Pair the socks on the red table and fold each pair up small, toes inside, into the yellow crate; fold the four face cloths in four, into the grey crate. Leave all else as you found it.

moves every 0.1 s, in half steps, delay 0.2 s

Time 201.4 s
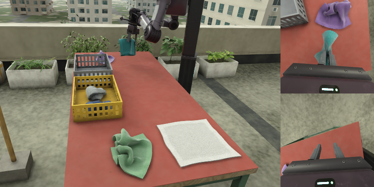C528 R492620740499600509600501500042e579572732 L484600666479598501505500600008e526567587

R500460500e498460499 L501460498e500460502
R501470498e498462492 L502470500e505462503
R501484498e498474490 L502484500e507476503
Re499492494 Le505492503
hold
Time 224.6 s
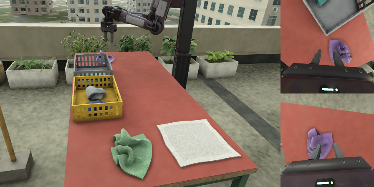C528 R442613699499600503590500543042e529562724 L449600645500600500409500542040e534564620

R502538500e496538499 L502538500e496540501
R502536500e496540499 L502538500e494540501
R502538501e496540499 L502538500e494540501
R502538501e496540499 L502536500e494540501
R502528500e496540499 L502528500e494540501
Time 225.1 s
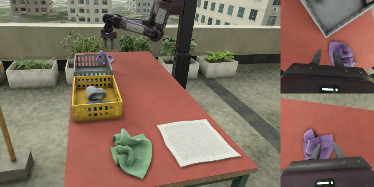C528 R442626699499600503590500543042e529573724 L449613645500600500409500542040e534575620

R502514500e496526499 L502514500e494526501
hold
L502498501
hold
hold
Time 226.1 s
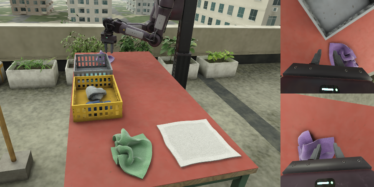C528 R442636699499600502590500544042e530581724 L449619645500600500409500542040e534583620

hold
hold
R502498500
hold
R500500500
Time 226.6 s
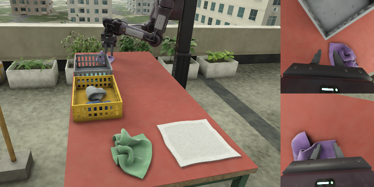C528 R442644699499600502589500545042e529581723 L449619645500600500409500542040e534583620

R502504500
R502508500
R502510500
R502510501
hold
hold
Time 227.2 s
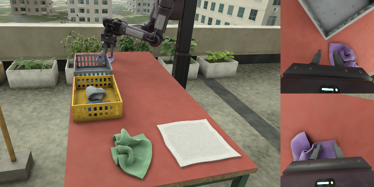C528 R441645699499600502589500545042e529581723 L449619645500600500409500542040e534583620

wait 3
R504508501
R504506501500500500494
hold
R502508501
R502508501500500500490
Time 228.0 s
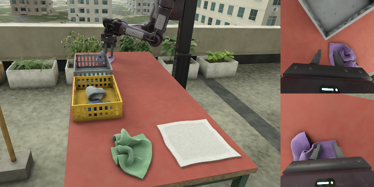C528 R441645699499600501589500546042e529581723 L449620645500600500409500542040e534583620

R504508501500500500497
hold
hold
R504508501500500500497
hold
R506508501
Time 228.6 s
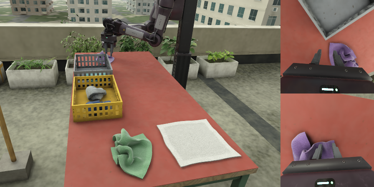C528 R441645699499600501589501546032e529581723 L449620645500600500409500542040e534583620

hold
hold
R504510501500500500494
hold
R506508501500500498494
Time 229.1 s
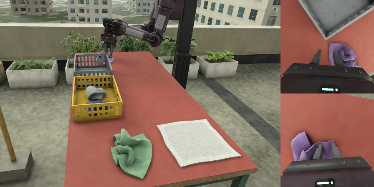C528 R441645699498600501589501546029e529581723 L449620645500600500409500542040e534583620

hold
R504510501502500500491
R504510501502500500491
R506508501
R506508501500500498497
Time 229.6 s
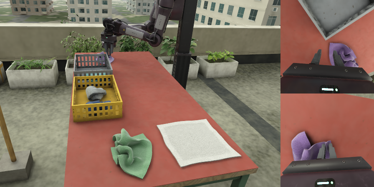C528 R441645699498600501589501546009e529581723 L449620645500600500409500542040e534583620

hold
R506510501
R506510501500500500500
hold
R506510501500500500495
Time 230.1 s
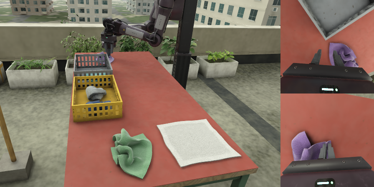C528 R441645699499600501589501546005e529581723 L449619645500600500409500542040e534583620

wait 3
R506508501
hold
R506510501
hold
hold
R507508504500502498500 L495502505
R510504508499506496500 L486504511
R511500514499512496500 L480510519
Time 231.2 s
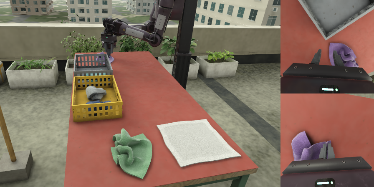C528 R441645699498600501589501546004e529581723 L449619645500600500409500542040e534583620

R511498520499516496500 L477518524500498500503
R511494522500518498500 L480524521
R511494520500520498500 L484528518
R508494517500520500500 L489532515
R505494513500518500500 L493536512
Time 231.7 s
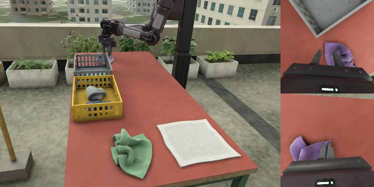C528 R443644702500600500593500536004e531581723 L443624650501600500409501541040e529582622

R507496513502516500500 L496538509
R507498511502514500500 L496538507
R506498509500512500500 L497530505
R504498507500508500500 L500520502
R503498503500504500500 L502510500
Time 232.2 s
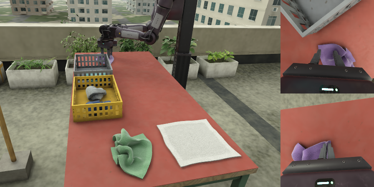C528 R444643706501600500598499520004e533582724 L441634653501600500409501541043e526581624

hold
hold
L502498500
hold
hold
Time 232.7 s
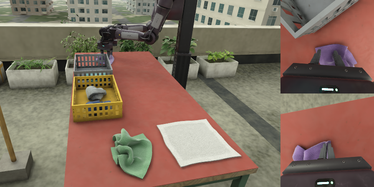C528 R445643707501600500599499517004e533582724 L440637654500600500409500541043e526581624

hold
R501498498
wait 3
L506500501500496500500
L510500500500492500500
L515502501500486502500
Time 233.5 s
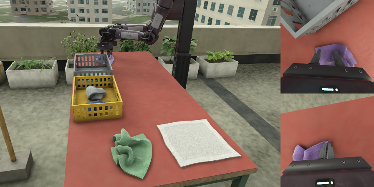C528 R445643707501600500599499517004e533582724 L440637654500600500409500541043e526581624

L517506502500482502500
L517508502500480500500
L515508501500480500500
L511514502500482500500
L509520502500482500500
